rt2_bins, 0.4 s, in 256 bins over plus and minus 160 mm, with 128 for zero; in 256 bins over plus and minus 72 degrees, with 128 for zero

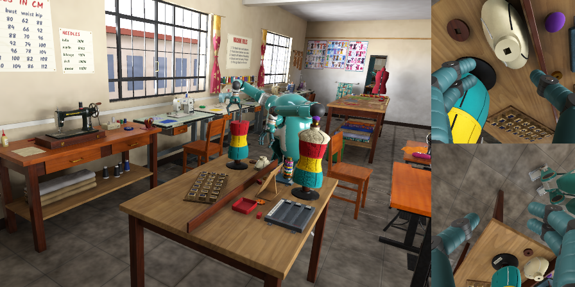R 295 -331 1072, 1 0 -100, -86 51 -1, 59, tips 0 -39 146, 12 38 146, -12 38 147. L 392 163 950, 20 -2 -98, 6 100 -1, 66, tips 0 42 145, 12 -41 147, -12 -41 147. Base. Camera 1797 1561 1492, -55 -79 -27, -82 56 5

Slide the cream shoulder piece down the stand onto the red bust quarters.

0 128 128 128 128 128 128 133 128 128 128 128 128 128 128 128 128 127 131 101 129 127 125 121 128 128 128 128 128 128 128 128 128 128 128 128
